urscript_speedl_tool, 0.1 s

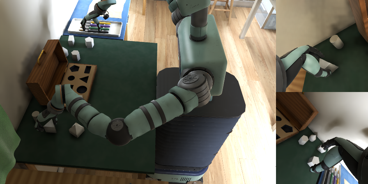R -218 762 1091, 0 100 0, -100 0 5, 70, tips 13 -2 104, 17 81 105, 4 80 105. L -346 879 542, 0 100 0, 89 0 45, 44, tips 13 -11 104, 18 -68 105, 3 -68 105. Base. Camera 1728, 4 76 65, 100 -5 0

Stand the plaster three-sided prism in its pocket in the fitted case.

speedl(in_tool([0.000, 0.000, 0.000, 0.00, 0.00, 0.00]), a=5) # right
rq_move(35) # right
set_thumb([0.000, 0.000, 0.000]) # right
set_index([0.000, 0.000, 0.000]) # right
set_middle([0.000, 0.000, 0.000]) # right
speedl(in_tool([0.000, 0.000, 0.000, 0.00, 0.00, 0.00]), a=5) # left
rq_move(142) # left
set_thumb([0.000, -0.010, 0.000]) # left
set_index([0.000, 0.014, 0.000]) # left
set_middle([0.000, 0.014, 0.001]) # left
set_base([0.000, 0.000, 0.00])
